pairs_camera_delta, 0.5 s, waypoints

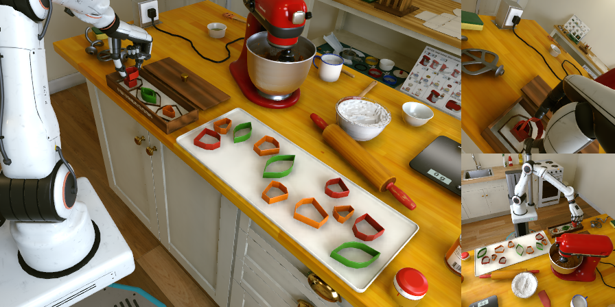R -330 -283 1279, -5 75 66, 54 -53 65, 24, tips 22 34 177, 22 97 178, 9 63 91, -14 59 82, -31 59 74. Base. Camera 1649, 6 -74 -67

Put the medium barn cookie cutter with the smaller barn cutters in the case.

position x=-10 y=-1 z=+11 rotation rx=+0.3 ry=+1.4 rz=+1.5 grip=-16 thumb thumb_x=+1 thumb_y=+7 thumb_z=-1 index index_x=+1 index_y=-6 index_z=-1 middle middle_x=+0 middle_y=+0 middle_z=+0 ring ring_x=+0 ring_y=+0 ring_z=+0 little little_x=+1 little_y=+0 little_z=+0 | base forward=+0 left=+0 turn_left=+0.0
